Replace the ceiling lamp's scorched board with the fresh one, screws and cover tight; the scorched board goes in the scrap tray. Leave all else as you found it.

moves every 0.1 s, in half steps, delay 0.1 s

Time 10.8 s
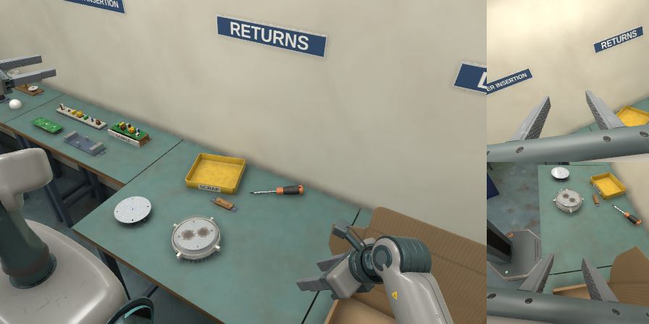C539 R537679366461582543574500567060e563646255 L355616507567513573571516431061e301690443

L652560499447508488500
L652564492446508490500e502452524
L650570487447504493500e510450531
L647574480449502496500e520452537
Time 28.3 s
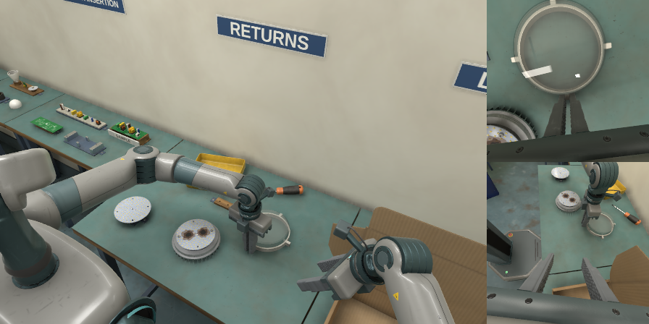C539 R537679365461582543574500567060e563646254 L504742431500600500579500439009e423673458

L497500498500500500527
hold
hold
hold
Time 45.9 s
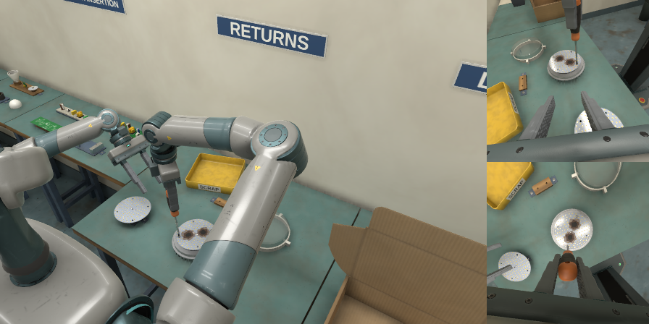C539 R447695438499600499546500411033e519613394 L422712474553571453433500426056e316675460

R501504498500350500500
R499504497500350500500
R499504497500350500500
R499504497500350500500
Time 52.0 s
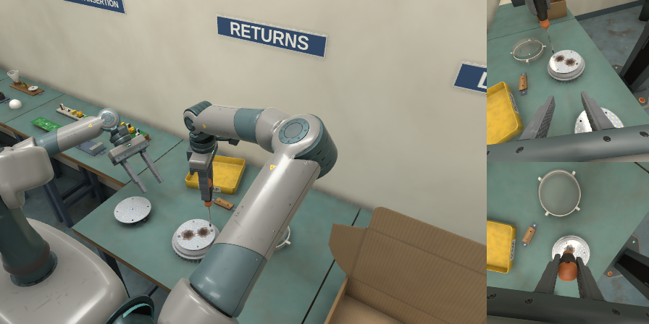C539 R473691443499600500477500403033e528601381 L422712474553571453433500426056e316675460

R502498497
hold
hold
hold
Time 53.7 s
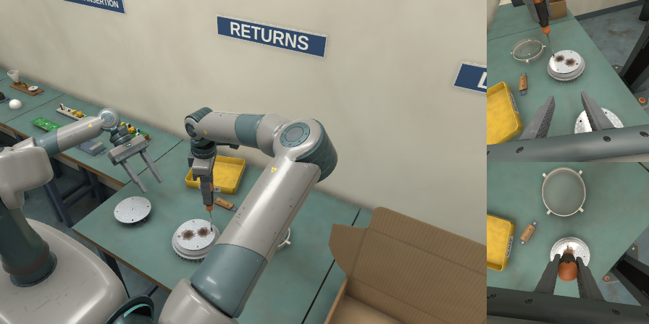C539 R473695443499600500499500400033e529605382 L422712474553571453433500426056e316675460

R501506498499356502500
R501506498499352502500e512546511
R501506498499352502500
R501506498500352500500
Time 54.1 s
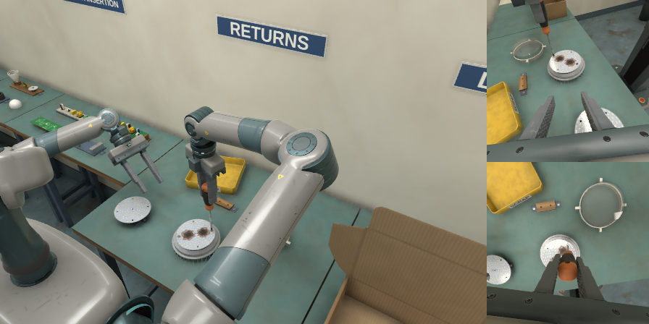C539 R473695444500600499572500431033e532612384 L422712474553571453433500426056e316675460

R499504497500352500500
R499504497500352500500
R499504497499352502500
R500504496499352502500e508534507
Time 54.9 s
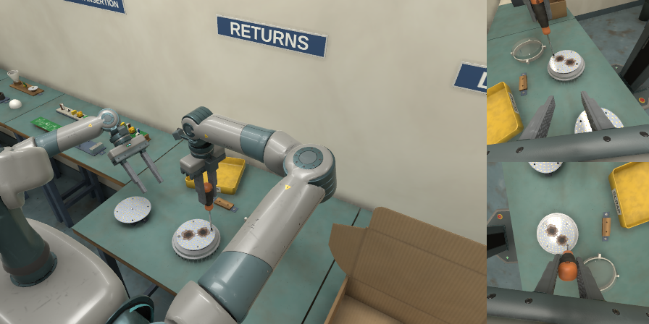C539 R472695443501600499560500580033e534622386 L422712474553571453433500426056e316675460

R501504494499352502500
R501504494499352502500e505526503
R503504495499352502500
R503504495500352500500
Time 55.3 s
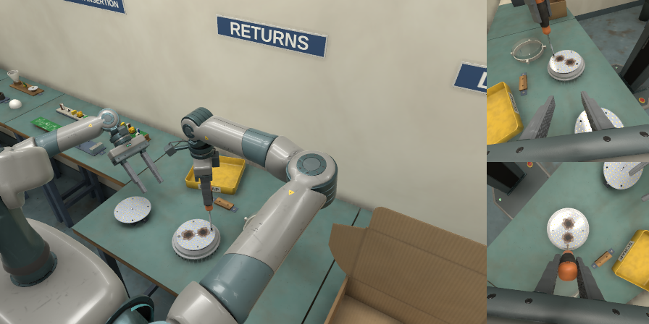C539 R472695443501600500480500598033e535627387 L422712474553571453433500426056e316675460

R502504497500352500500
R502504497500352500500
R502504497500352500500
R502504497500352500500
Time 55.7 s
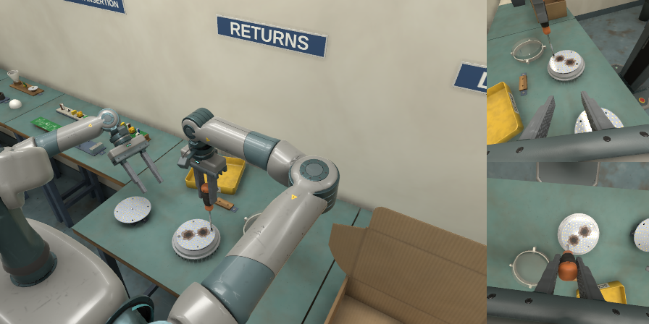C539 R472695443501600501414500551033e536630387 L422712474553571453433500426056e316675460

R502504497500354500500e504520500
R504504498500372500500
R504502498500398500500
R502494497500434500500
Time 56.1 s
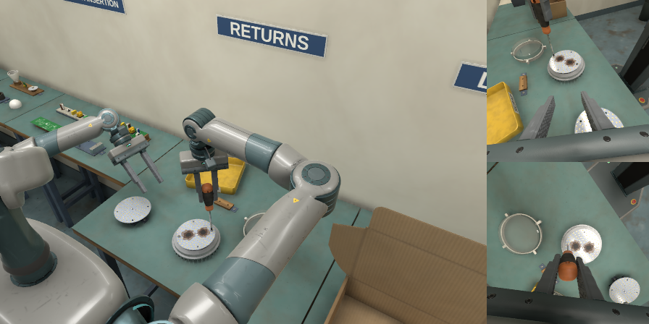C539 R473695443500600501403500475033e537633387 L422712474553571453433500426056e316675460

R502486497
R502474497
R500466496
R500472496
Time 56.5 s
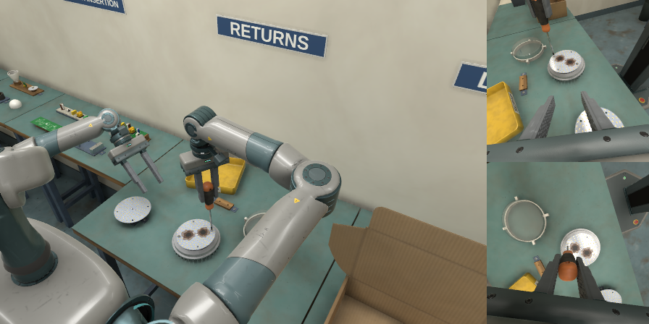C539 R473693443500600501411500455033e537633387 L422712474553571453433500426056e316675460

hold
hold
R501498498
hold
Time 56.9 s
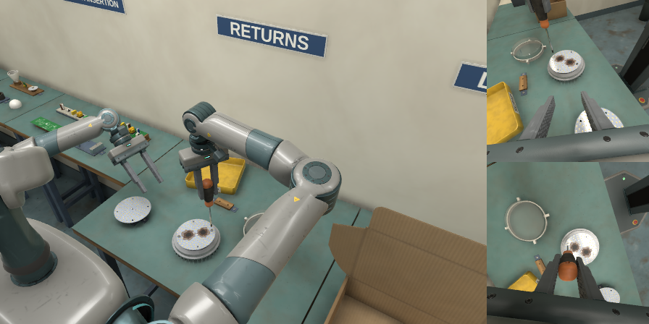C539 R473691443500600501411500455033e537631386 L422712474553571453433500426056e316675460

hold
R506474490502508501500
R516454477502520504500 L501498494503502499463
R540452449506550510500 L508500486514514496500
R563466421510580515500 L514502476528528491500
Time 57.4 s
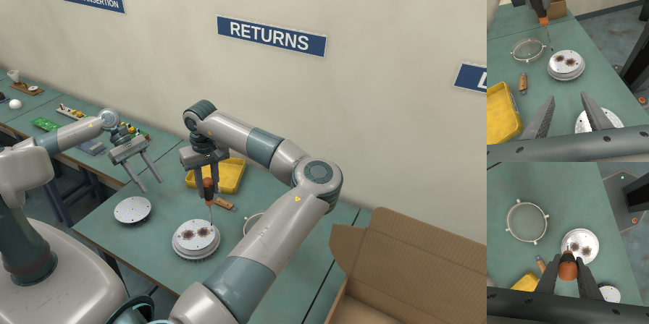C539 R474688442499600502409500458033e538630385 L422712474553571453433500426047e316675460

R584480401510602522500e612498373 L525506464545550486500
R590486390508610526500 L531508453558566483500
R591488388504614530500 L534510448565578482500
R588490389502614533500 L533510445567584483500
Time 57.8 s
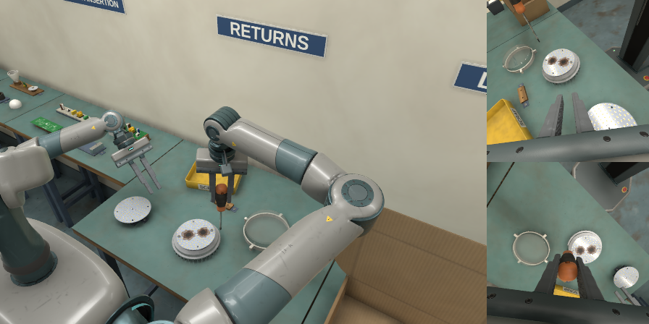C539 R486683428492599510401491508033e555628366 L425713469547577457418520446019e319676461

R588490389498614536500 L532510447564590484500e555506524
R589490388497612537500e571524306 L535510446561592486500e565504528
R591488388493612540500e559526296 L535510446559596490500
R591488388492610542500e541530291 L536508445555598492500
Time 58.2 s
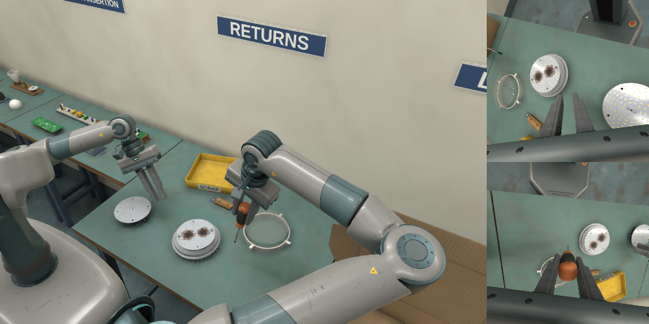C539 R500682410482596520429473566033e570632336 L431715461536587467408539502019e326677465

R589488388489608547500e521534289 L536508445550600496500
R589490388487608548500e504534286 L533508445548600500500
R590488390485606551500 L533508445545602502500
R590488390481604554500 L532506447541604505500
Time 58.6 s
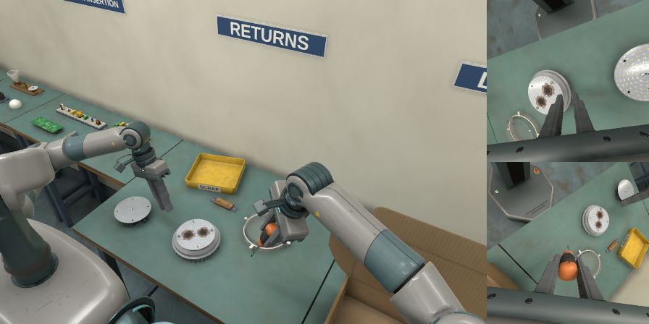C539 R516680392473592529490467594033e575637300 L437717452523595479428531562019e341678469

R586488393480600555500 L532506447536606509500e612472525
R583488398478592554500 L534508448533604512500e611444527
R569488415482576547500 L530516451529600514500e607438522
R551490435486558536500 L525528457523590516500e597442516
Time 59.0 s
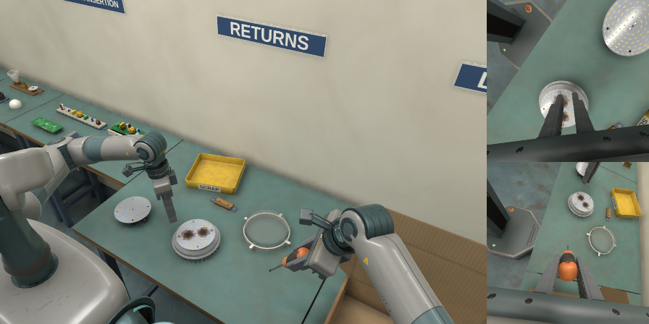C539 R531679374465585538552484584033e569643268 L443718443510599491477511597019e359674474

R529494461491534520500 L517540470516564512500e568458509
R512496484495516509500 L507546483508536507500
L501534494503516502500
L497520498
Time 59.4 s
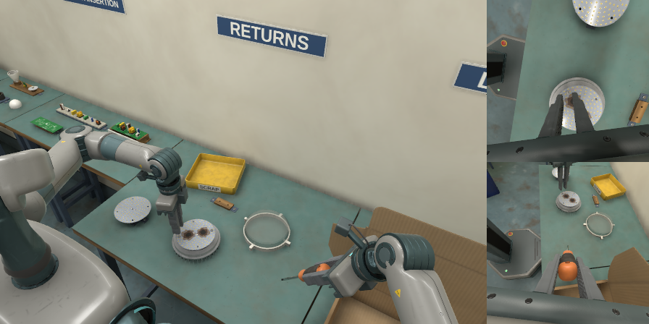C539 R538678366461582542573499568033e564646256 L447724437500600500518500598019e371666476

R497498498500500500500
hold
L498498499
hold
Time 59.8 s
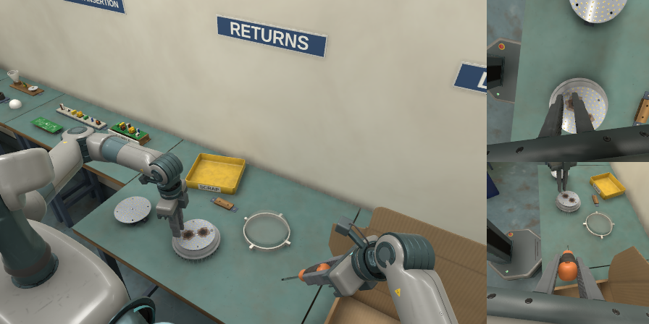C539 R538678366461582542574500568033e564646255 L447727437500600500521500598019e372667476

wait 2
R496496500
L496498500
hold
L495500501
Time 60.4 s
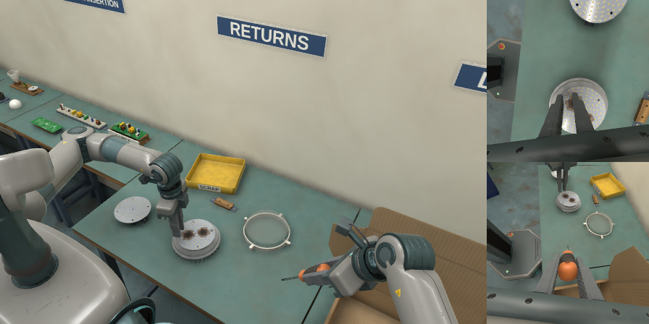C539 R538678366461582542574500568033e564646255 L447727437500600500521500598019e372667476

hold
hold
hold
L497510498
L497522498
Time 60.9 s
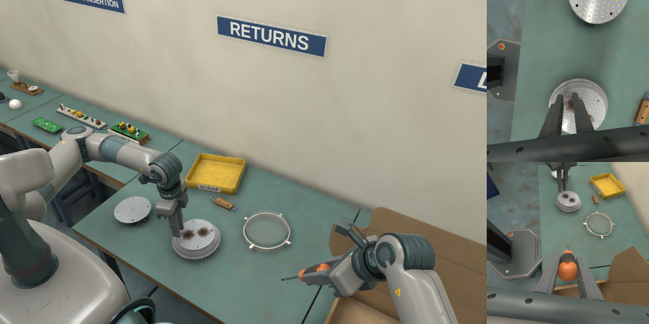C539 R538678366461582542574500568033e564646255 L447727437500600500521500598019e371667476

L496528500
L496526500
L497516501
hold
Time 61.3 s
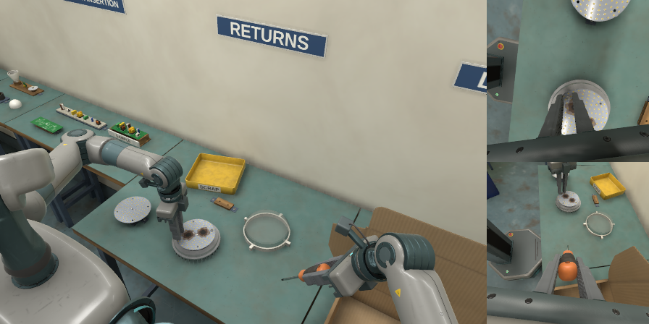C539 R538678366461582542574500568033e564646255 L446731437500600500521500598019e371670475

hold
L498500499500500500481
hold
hold
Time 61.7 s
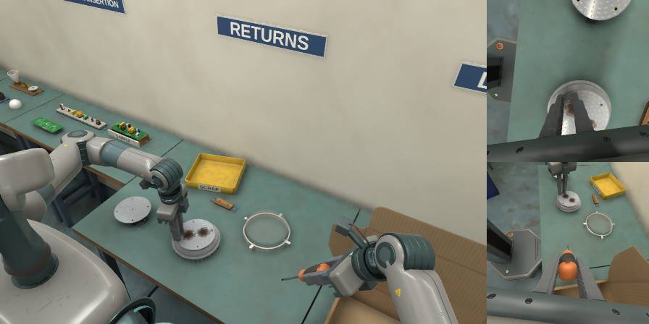C539 R538678366461582542574500568033e564646255 L446732437500600500521500598008e371670475

hold
L498498499500496500500
L498498499500474500500
L498498499500446500500
L498498499500408500500
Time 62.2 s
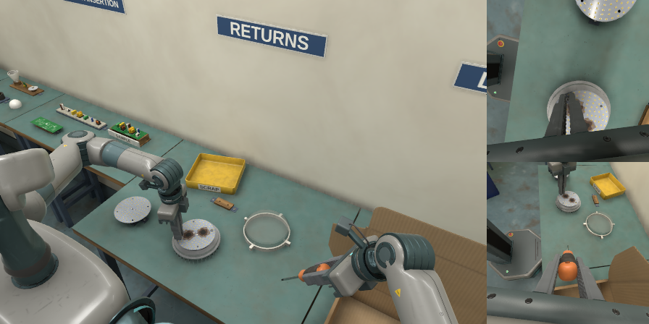C539 R538678366461582542574500568033e564646255 L446732437500600500513500599007e371670475

L498498499500380500500
L498498499501362498500
L497498501501356498500
L497498501501352498500
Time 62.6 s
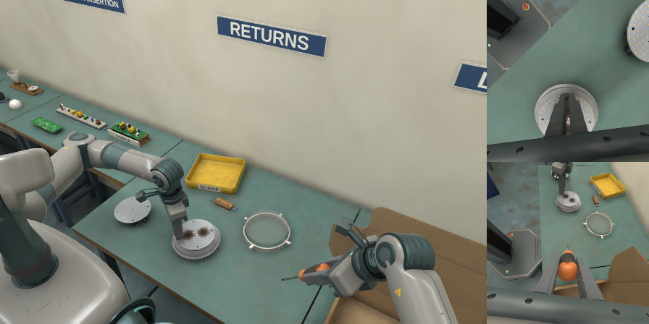C539 R538678366461582542574500568033e564646255 L446732437499600500449499586007e371673474

L497498501501352498500
L497498501500352500500
L497498501500352500500
L497498501501352498500
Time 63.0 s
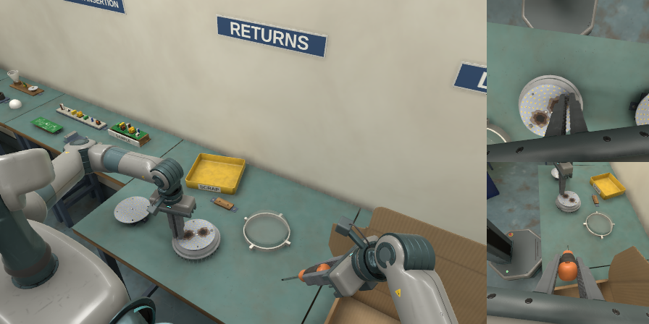C539 R538678366461582542574500568033e564646255 L446732437499600500402499518007e371677473

L497498501501352498500
L497498501501352498500
L497498501501352498500
L498498499500352500500
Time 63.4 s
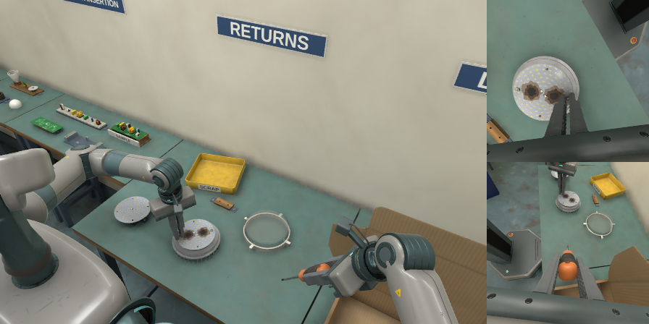C539 R538678366461582542574500568033e564646255 L446732437500600500421500438007e371682472

L497498498500352500500
L497498498500352500500
L497498498500352500500
L497498498500352500500
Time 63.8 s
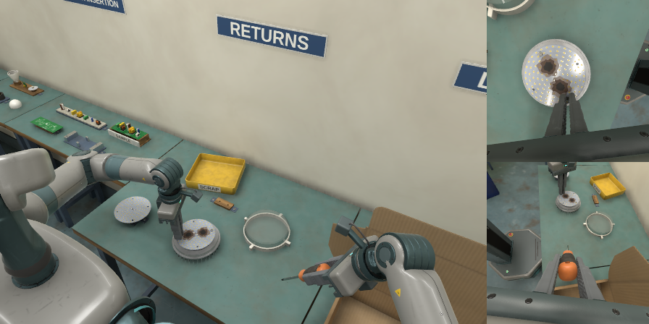C539 R538678366461582542574500568033e564646255 L446732437500600500484500401007e371686470

L497498498500352500500
L497498498500352500500
L497498498500352500500
L497498498500350500500
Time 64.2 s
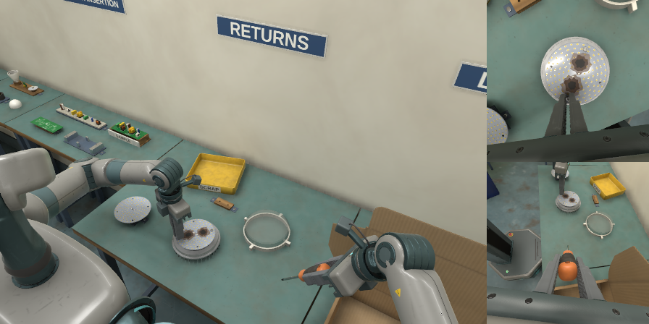C539 R538678366461582542574500568033e564646255 L446732437500600500571500430007e372692468

L497498498500352500500
L497498498500352500500e507524488
L497498498500356500500e503508495
L497498498500372500500e497480510
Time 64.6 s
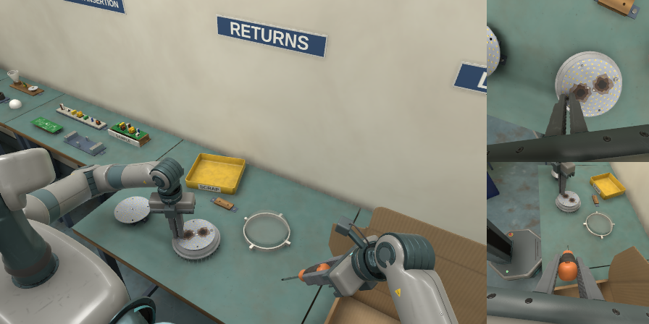C539 R538678366461582542574500568033e564646255 L446732437500600500600500507007e373697466

L498498499500398500500e493456521
L498498499500434500500
Le495472513
hold
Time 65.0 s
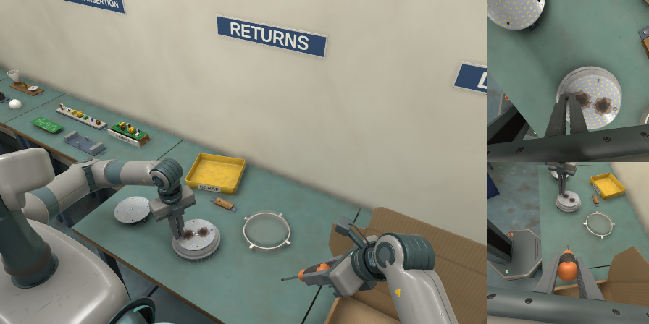C539 R538678366461582542574500568033e564646255 L446732437500600500581500559007e372693468

hold
hold
hold
L497498498500500500512
hold
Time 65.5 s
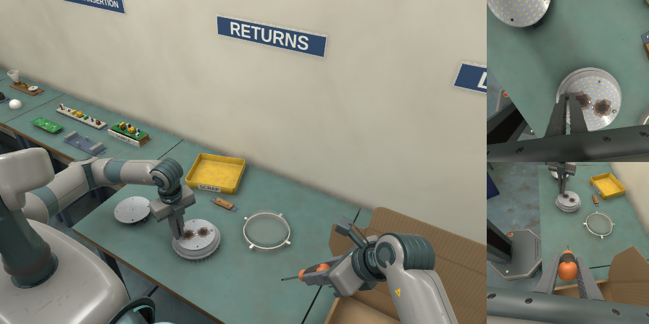C539 R538678366461582542574500568033e564646255 L446732437500600500579500561007e372691468

hold
hold
L498500499498526499500e494466515
L498500499498572499500e487408534
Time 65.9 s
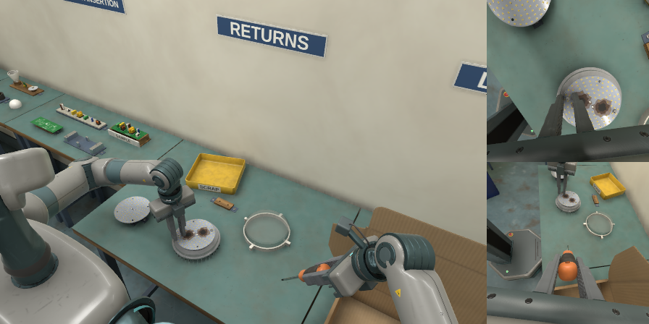C539 R538678366461582542574500568033e564646255 L446732437500600500579500561019e372691468

L497500501500614500500e487390539
L497498501500636500500
L497498501500646500500
L497498501498648499500
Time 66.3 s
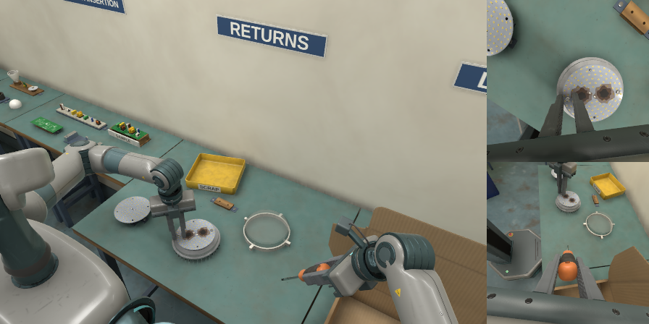C539 R538678366461582542574500568033e564646255 L446732437500600500599500513019e371677473

L497498501498650499500e496472507
L498498499498650499500
L498498499500650500500
L497498498500650500500
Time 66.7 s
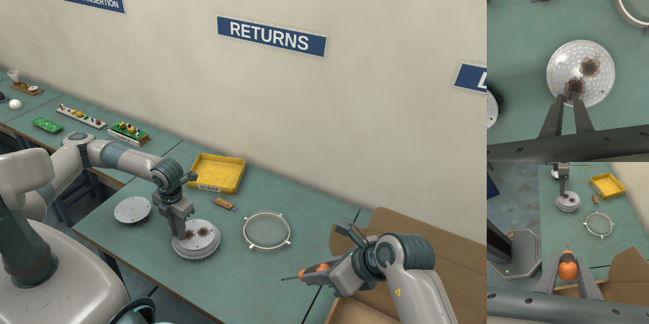C539 R538678366461582542574500568033e564646255 L446732437500600500575500434019e371672475

L497498498500650500500
L497498498500650500500e500478504
L498500499500650500500
L497498501498650499500
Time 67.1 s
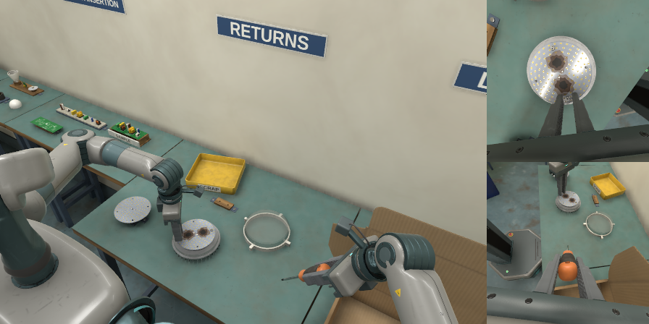C539 R538678366461582542574500568033e564646255 L446732437499600500499500400019e371669475

L497498501498650499500
L497498501500650500500
L498498499500650500500e502480504
L498498499500650500500
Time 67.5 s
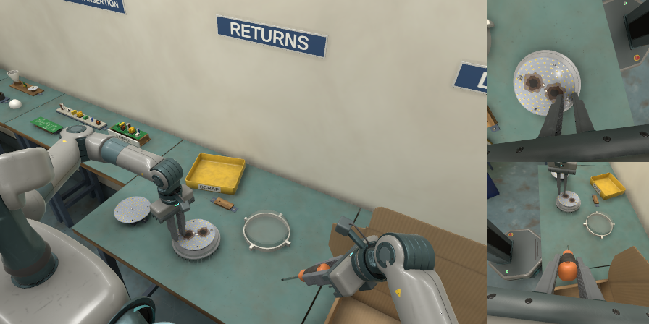C539 R538678366461582542574500568033e564645255 L446732437500600500423500436019e371666476

L498500499500650500500
L498500499500650500500e502478504
L497498501500650500500
L496498500500650500500
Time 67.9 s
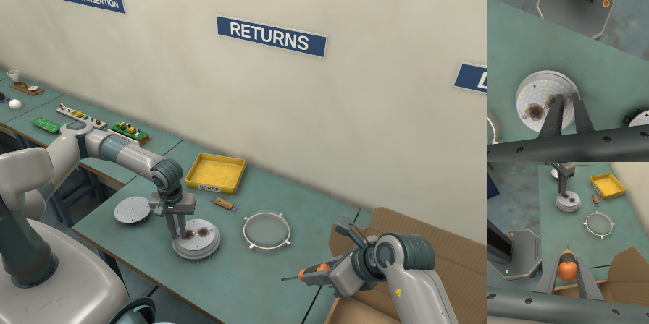C539 R538678366461582542574500568033e564646255 L446732437500600500401500516019e371662476

L498498499500650500500
L497498498500650500500
L498498499500650500500
L498498499500650500500e503480502
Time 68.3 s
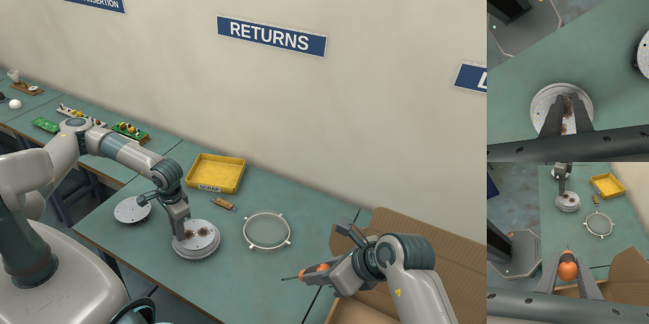C539 R538678366461582542574500568033e564646255 L446732437500600500448500585019e371659477

L498498499500624500500
L497498501500580500500
L497498501500538500481
hold
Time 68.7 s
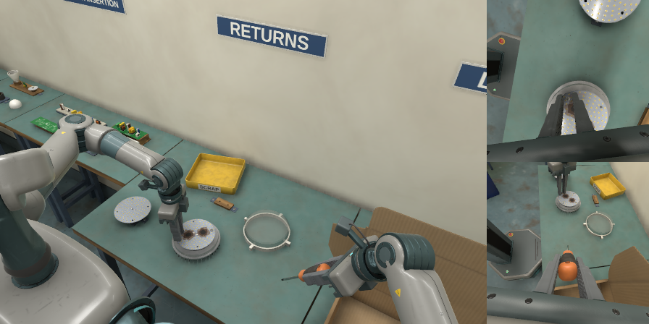C539 R538678366461582542574500568033e564646255 L446732437500600500518500598019e372657477

hold
hold
L498500499500484500500
L498500499500460500500
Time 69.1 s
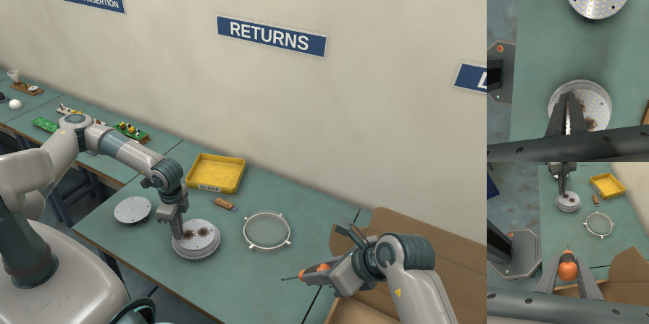C539 R538678366461582542574500568033e564646255 L446732437500600500524500597007e372656477

L498500499500426500500
L498500499501392498500
L497500498501370498500
L497500498500358500500e498514499
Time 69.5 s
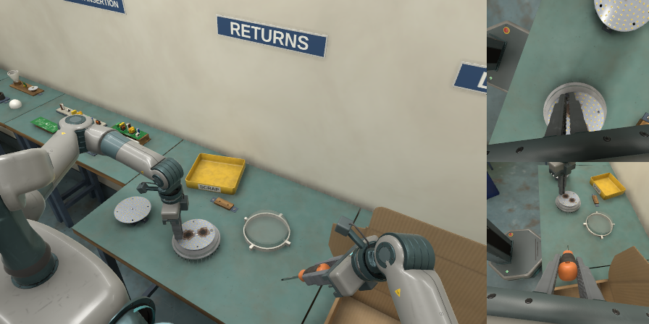C539 R538678366461582542574500568033e564646255 L446732437500600500489500599007e372658477

L497500498500352500500
L497500498500350500500
L497500498500350500500
L498500499500352500500
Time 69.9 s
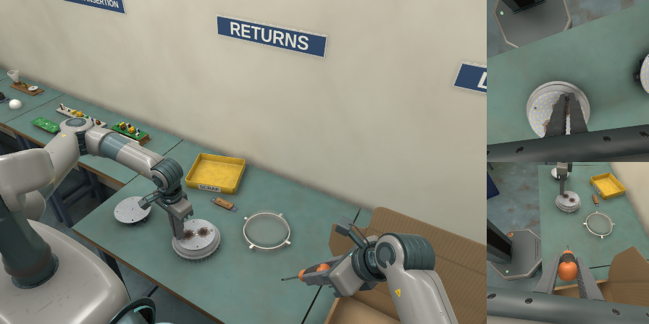C539 R538678366461582542574500568033e564646255 L446732437500600500419500559007e371660476

L498500499498352499500e497516498
L498500499500352500500
L498500499501350498500
L498500499501350498500
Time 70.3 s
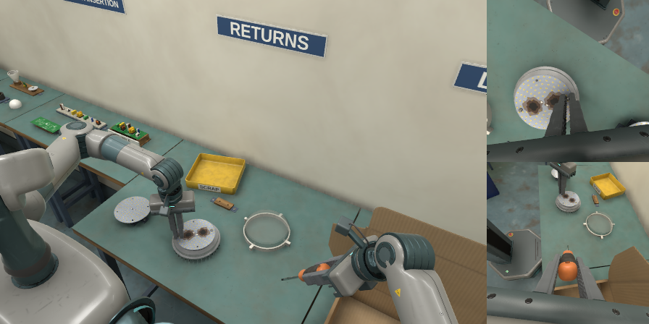C539 R538678366461582542574500568033e564646255 L446732437500600500402500478007e371663476

L498500499501352498500
L498500499501352498500
L498500499501352498500e497518498
L498500499501350498500
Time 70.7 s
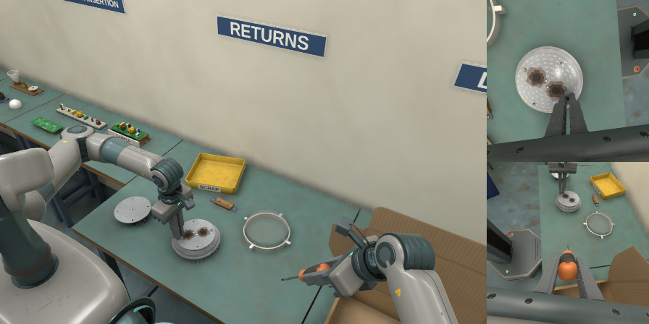C539 R538678366461582542574500568033e564646255 L446732437499600500453500412007e371667476

L498500499501350498500
L498500499500350500500
L498500499498352499500
L498500499501352498500e498520496
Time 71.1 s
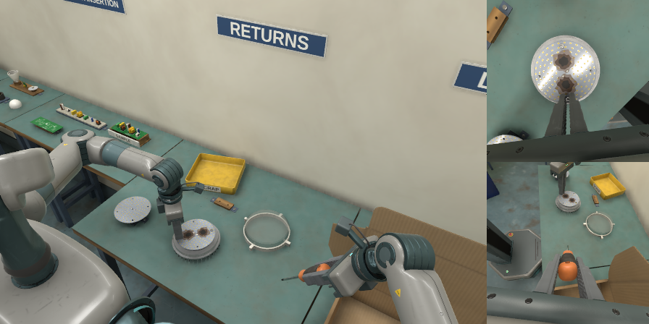C539 R538678366461582542574500568033e564646255 L446732437500600500526501403007e371670475

L498500499501352498500
L498500499501350498500
L498500499500350500500
L498500499500350500500
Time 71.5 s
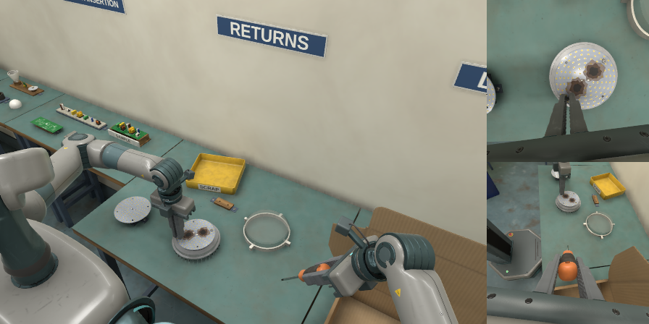C539 R538678366461582542574500568033e564646255 L446732437500600500594500465007e371673474

L498500499500362500500e500520496
L498500499500384500500
L498500499500416500500
L498500499500452500500
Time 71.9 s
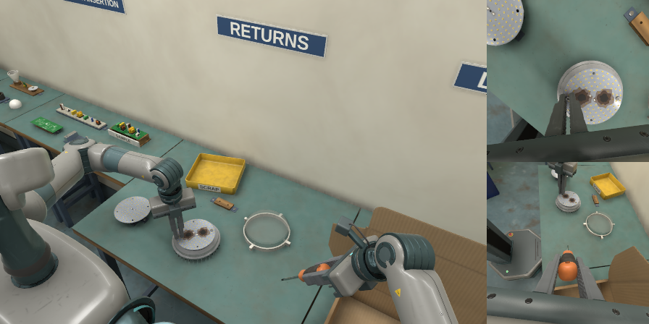C539 R538678366461582542574500568033e564646255 L446732437500600500590500543007e371677473

hold
hold
hold
hold
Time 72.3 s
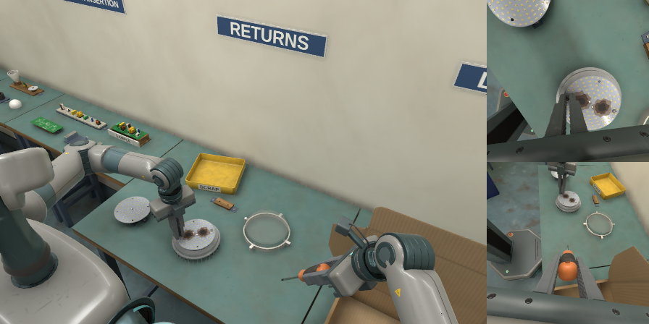C539 R538678366461582542574500568033e564646255 L446732437500600500579500561007e371678473

L498500499500500500512
hold
hold
hold
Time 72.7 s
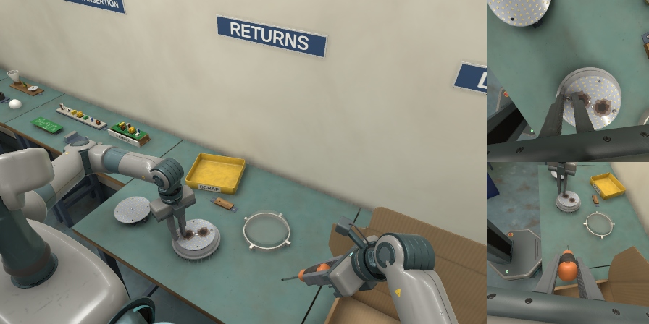C539 R538678366461582542574500568033e564646255 L446732437499600500579500561019e371678473

L496498500499508497500
L496498500499548497500
L496500500500594500500
L498500499500630500500
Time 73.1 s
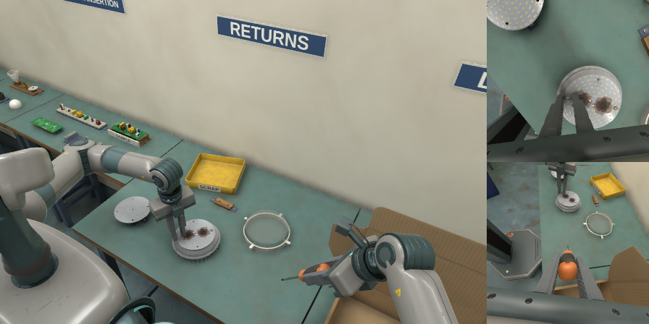C539 R538678366461582542574500568033e564646255 L446732437500600500587500550019e370678473

L498500499500644500500
L498498499500648500500e501474507
L497498501500650500500
L498498499500650500500
